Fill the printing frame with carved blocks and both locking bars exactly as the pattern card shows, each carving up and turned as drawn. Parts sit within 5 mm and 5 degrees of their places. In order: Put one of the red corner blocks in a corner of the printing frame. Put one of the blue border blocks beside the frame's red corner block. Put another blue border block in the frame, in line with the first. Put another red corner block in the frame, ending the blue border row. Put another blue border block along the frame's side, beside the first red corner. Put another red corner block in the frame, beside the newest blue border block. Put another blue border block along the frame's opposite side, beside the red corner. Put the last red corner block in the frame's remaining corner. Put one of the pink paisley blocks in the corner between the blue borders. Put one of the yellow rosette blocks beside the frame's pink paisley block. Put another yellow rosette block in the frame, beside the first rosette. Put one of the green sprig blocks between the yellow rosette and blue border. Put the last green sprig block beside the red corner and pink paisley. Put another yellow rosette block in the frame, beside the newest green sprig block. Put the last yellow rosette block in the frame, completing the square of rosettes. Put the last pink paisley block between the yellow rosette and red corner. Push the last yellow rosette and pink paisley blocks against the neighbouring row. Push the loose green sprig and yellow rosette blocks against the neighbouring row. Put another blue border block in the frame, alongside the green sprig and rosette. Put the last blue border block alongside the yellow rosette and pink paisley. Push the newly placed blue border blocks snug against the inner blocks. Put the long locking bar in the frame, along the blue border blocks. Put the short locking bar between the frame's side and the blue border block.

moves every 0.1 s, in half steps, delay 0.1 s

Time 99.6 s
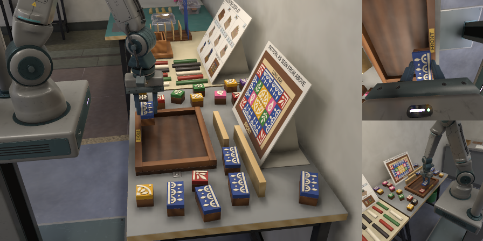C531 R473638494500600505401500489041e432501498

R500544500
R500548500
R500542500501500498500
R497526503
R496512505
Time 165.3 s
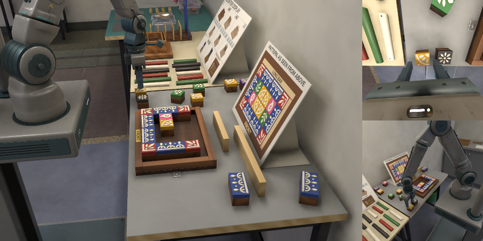C531 R459645560500600500521500402052e431510527

R500542500
R500528500
R500512500
hold
R501500498
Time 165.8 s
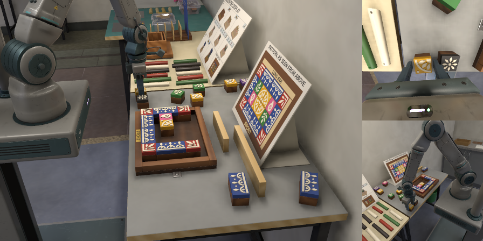C531 R459652560500600500521500402052e434514530

R501500498500500500460
R500500500500500500460
R500500500500500500460
R500500500
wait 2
R500480500
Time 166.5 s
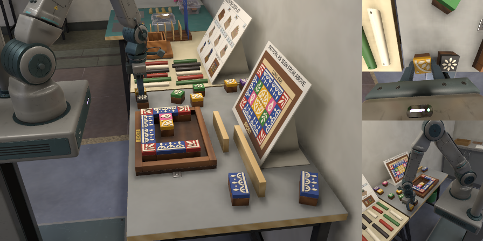C531 R460652560500600500521500402040e434514530

R500460497
R502442491501496498500
R507436480500490500500
R518440452500474500500
R530452423500458500500
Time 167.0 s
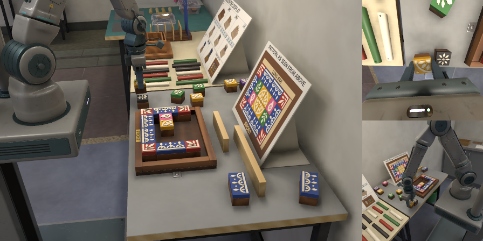C531 R461640557501600500526500403040e429506520

R539468393500442500500
R546482379499434502500
R548494370499430502500
R548498370500430500500
R547500369500428500500
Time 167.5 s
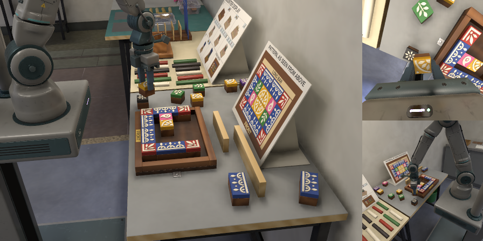C531 R471634529500600501572500431040e433501499

R548502370498428499500
R548506370498428499500
R548506373498430499500
R545504380498436499500
R537504395500444500500
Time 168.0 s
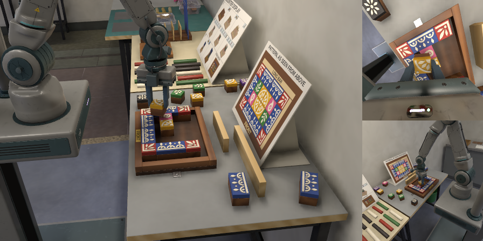C531 R484635496501600500599499486040e438503480

R526504427500458500500
R516502456500474500500
R507500482
hold
R500500500498500499500
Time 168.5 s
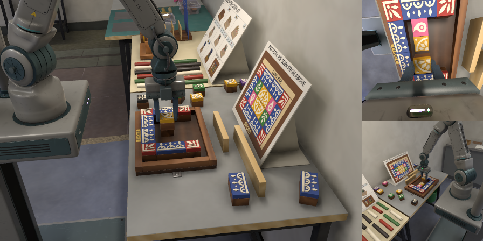C531 R489636482500600500599500512040e440504472

hold
hold
R500508500
R500520500
R500536503
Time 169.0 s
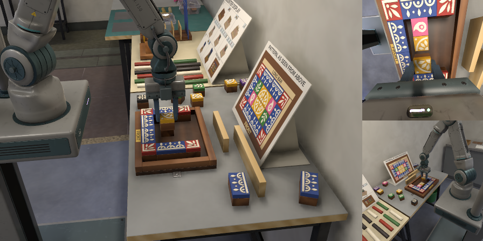C531 R489637482501600500599499512040e441505473

R499546502
R500548500
R500542500
R500528503
R499514504
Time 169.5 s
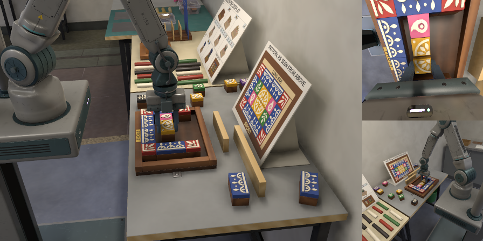C531 R489648482501600500599499512040e450510473

hold
R500502500500500500514
R500500500500500500505
R500500500
hold
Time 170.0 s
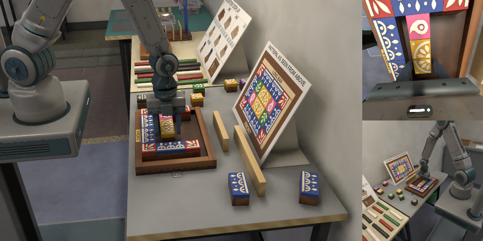C531 R489649483501600500599499512045e451511474

hold
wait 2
R500488500
R500474500
R500462503
R502460510
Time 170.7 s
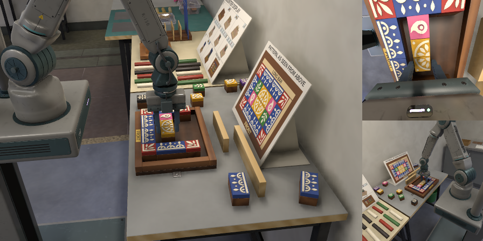C531 R489644483501600500599499512045e447508473

R511470530
R518484555502500501507
R529494586
R535498607
R539500620
